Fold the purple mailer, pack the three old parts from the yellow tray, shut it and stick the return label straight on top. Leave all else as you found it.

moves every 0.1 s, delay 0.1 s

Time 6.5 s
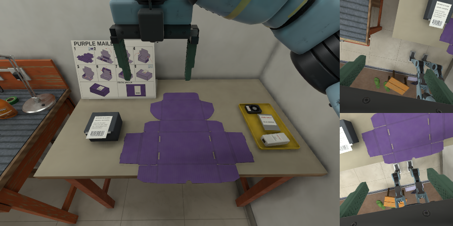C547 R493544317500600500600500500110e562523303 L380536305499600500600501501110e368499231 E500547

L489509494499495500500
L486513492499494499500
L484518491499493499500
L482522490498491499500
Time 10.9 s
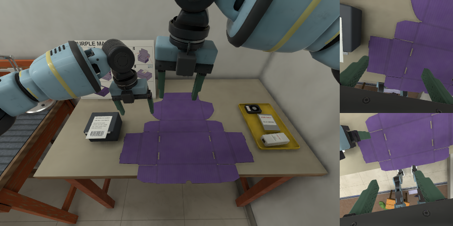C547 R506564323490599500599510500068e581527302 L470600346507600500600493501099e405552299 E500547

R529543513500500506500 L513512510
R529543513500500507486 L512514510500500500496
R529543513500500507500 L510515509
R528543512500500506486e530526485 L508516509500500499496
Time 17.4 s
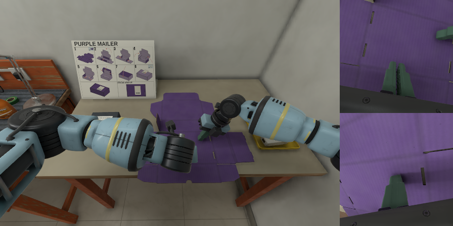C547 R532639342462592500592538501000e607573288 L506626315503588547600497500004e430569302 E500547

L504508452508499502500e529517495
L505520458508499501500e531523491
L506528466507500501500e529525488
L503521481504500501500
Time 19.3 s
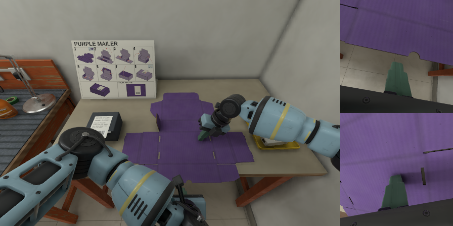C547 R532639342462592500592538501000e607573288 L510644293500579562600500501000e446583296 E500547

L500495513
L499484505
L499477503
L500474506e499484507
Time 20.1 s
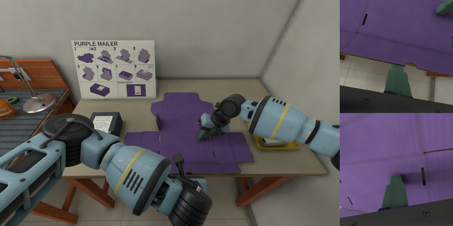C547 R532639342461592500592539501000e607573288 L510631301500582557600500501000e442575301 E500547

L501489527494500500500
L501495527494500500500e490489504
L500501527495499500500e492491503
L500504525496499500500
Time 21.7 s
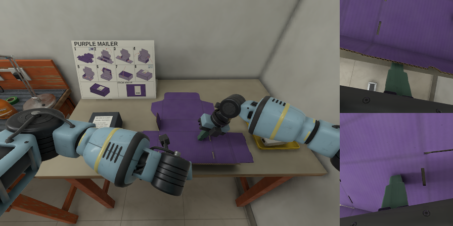C547 R532639342461592500592539501000e607573288 L499630305500591542600499501000e427570301 E500547

L453513499497500501500e452498488
L457512508e455495487
L474507508499500500500
L491503503
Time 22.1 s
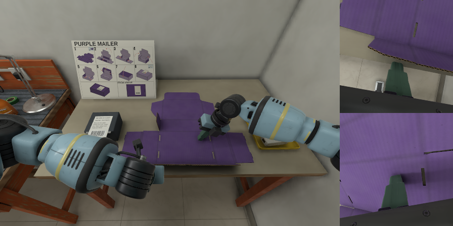C547 R532639342461592500592539501000e607573288 L480634304500592539600500501000e407570296 E500547

hold
hold
hold
L494497514500501500500
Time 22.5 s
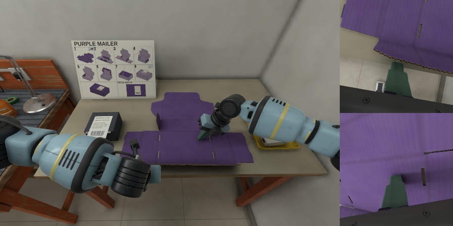C547 R532639342461592500592539501000e607573288 L479634304500592539600500501000e405569295 E500547

L488493527499502500500
L492491532498502500500
L501492530497501500500
L511492526497500500500e511489508
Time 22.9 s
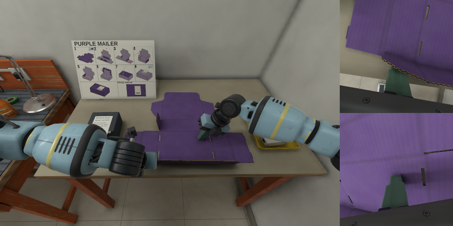C547 R532639342461592500592539501000e607573288 L476632314501593537600500498000e401565294 E500547

L517493523
L523495517502500500500
L526498509505500500500
L528500501507500500500
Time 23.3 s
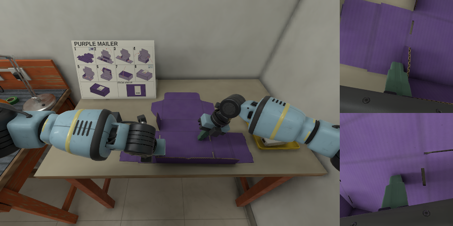C547 R532639342461592500592539501000e607573288 L483629323500593537600500499000e407563298 E500547

L528503495508500499500
L523506490509500500500e525508505
L518507488509500500500e522508503
L513507487507500500500e517509501
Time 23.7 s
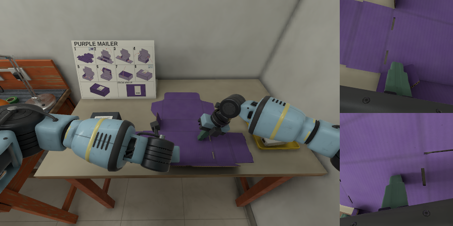C547 R532639342461592500592539501000e607573288 L495631319501587550600500499000e420567301 E500547

L508507489505500500500e512509500
L504504494
L501499500
L498483509494500500500
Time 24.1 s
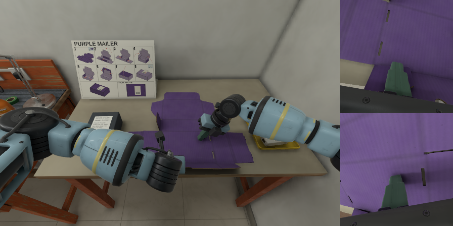C547 R532639342461592500592539501000e607573288 L497632316501584554600500499000e423569301 E500547

L495469519488500500500
L496470532484500500500
L498479542481500500516e497478504
L497486549480500500500
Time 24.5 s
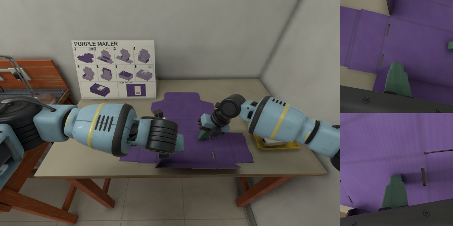C547 R532639342461592500592539501000e607573288 L496621326500593538600500499000e420562302 E500547

L495491549481500500532
L493497544482500500500
L491499540484500501500
L491501538487500501508
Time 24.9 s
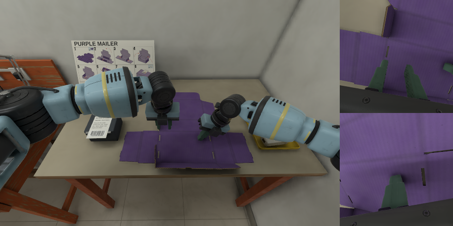C547 R532639342461592500592539501000e607573288 L493618345500600510600500499032e424558304 E500547

L491503535491500500500
L492506533493500500500
L492511530495500501500
L493525525
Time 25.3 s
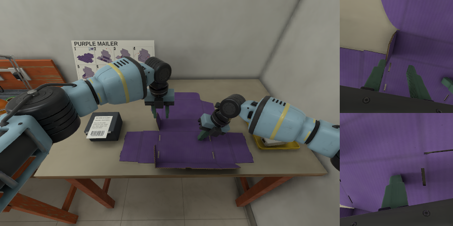C547 R532639342461592500592539501000e607573288 L489619359501600495600499499040e436558305 E500547

L494537520500500500476
L496529512
L498511506501500501500
L499502503
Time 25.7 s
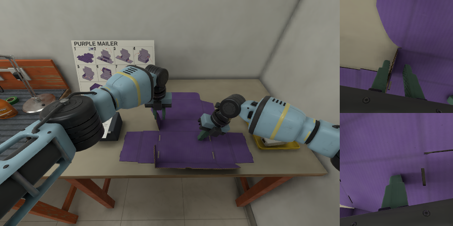C547 R532639342461592500592539501000e607573288 L487630366501600494600499499018e449563303 E500547

L500501501501500501484
hold
L500501501500500500500
hold
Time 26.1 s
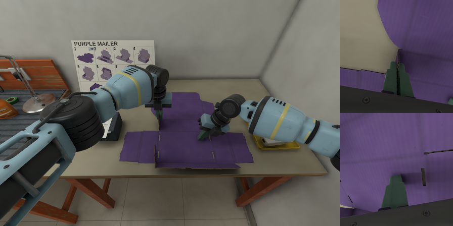C547 R532639342461592500592539501000e607573288 L487630366500600495600500499002e450563303 E500547

hold
hold
L501501501
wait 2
R501491499501491498513
R501474498504482496529e501483506
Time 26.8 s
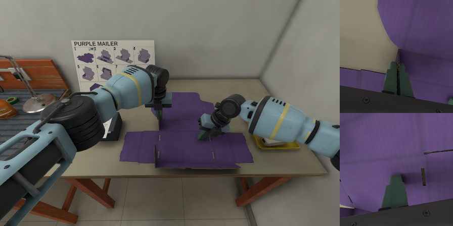C547 R532639342461592500592539501000e607573288 L487630366500600494600500499002e450563303 E500547

R498464493508473496500e503477507
R497466485509466496531e503480505
R495475477510462495500e503485502
R493481471510462495520e503488501
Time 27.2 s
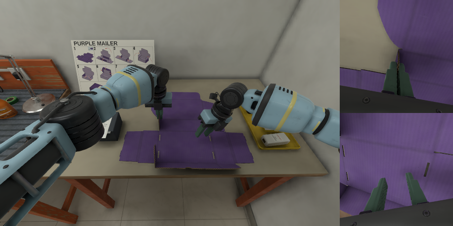C547 R532626338468595496587531539043e608565290 L487629366500600494600500499002e450562303 E500547

R492486467509463495500e502490501
R491487467509463495519e501490502
R491487467510463495500e499490503
R492490466509463495505e499492502
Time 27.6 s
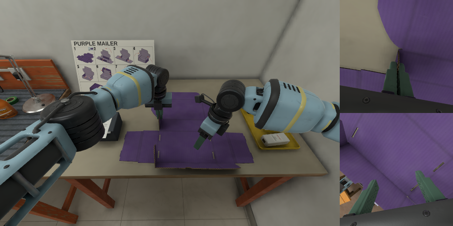C547 R528618323479598496547514587079e609560291 L487629366500600494600500499002e450562303 E500547

R495501467508466496500e499497501
R497515470507472497500
R499533479504483498500
R499541491502494499474
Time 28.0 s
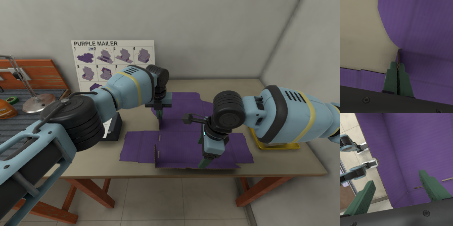C547 R526619311485599499506501600082e609559291 L487629366500600494600500499002e450562303 E500547

R500530500
R500511506500501500460
R500501509500501500469
R500500509500500500462
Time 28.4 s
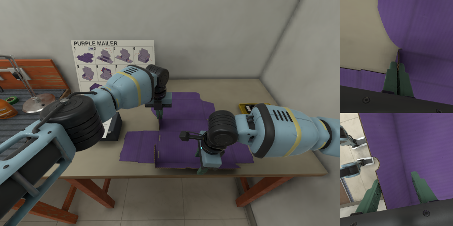C547 R526631310486599500501500600048e608565290 L487629366500600494600500499002e450562303 E500547

R501501509499500500500
R501500508499500500481
R500500506
R500501502
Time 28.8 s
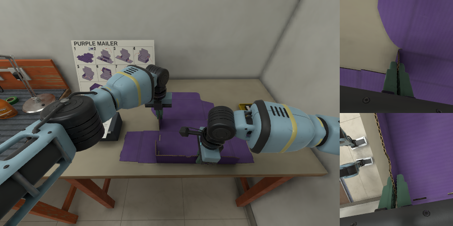C547 R526630314486599500501500600003e607565291 L487629366500600494600500499002e450562303 E500547

hold
hold
hold
L500499501504500500505
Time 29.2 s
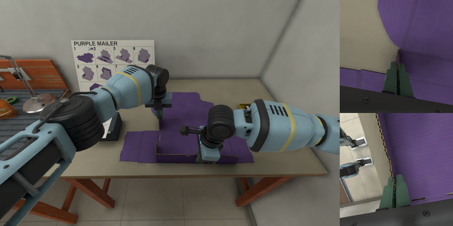C547 R526631314486599500501500600002e607565291 L487629366500600494600500499002e450562303 E500547

L501496500509500500500e468496503
R499500500500500500500 L500493497514500499500
L500492494515500499500
L500492491516500499500
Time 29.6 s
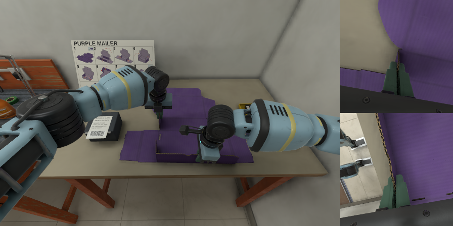C547 R526631314486599500501500600002e607565291 L487628365500600510600500499002e438561304 E500547

L500493488520500499500
L500493484523501499500
R500500501 L501494481525501499500e470496495
L502496478526501499500
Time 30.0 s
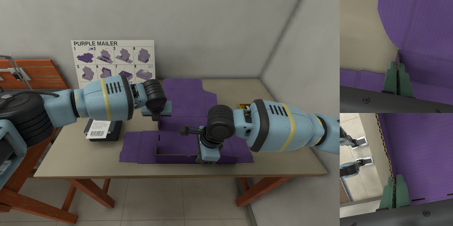C547 R526631314486599499500501600002e607565291 L487624360500591541600501500002e422560303 E500547

L502499477526501499500
L503502476526502499500
L503505477524502499500
L503508478520501499505e501520495
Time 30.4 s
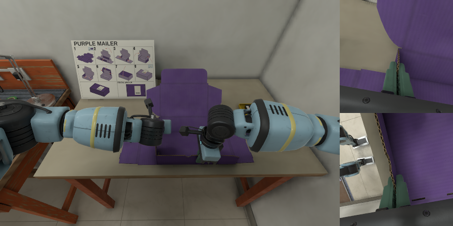C547 R526631313486599498499502600002e607565291 L486624352500567574600501500003e414563300 E500547

L503511480512501499500e503515497
L504513482
L504515484
L503515487
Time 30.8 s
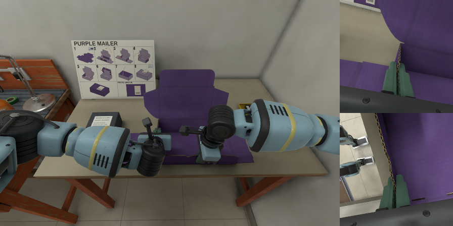C547 R526631313486599498499501600002e607565291 L486626345499553585600500500003e415569299 E500547

L503512491
hold
hold
hold
